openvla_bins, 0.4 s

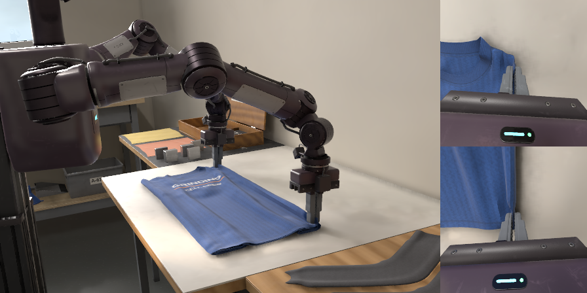R 226 172 1232, 0 98 20, 92 -8 39, 4. L -10 61 1793, 0 98 19, 92 -7 39, 3. Base. Camera 1307, -8 -97 -22

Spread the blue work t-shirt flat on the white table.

128 127 128 128 128 129 127 128 128 128 127 129 129 106 128 128 128
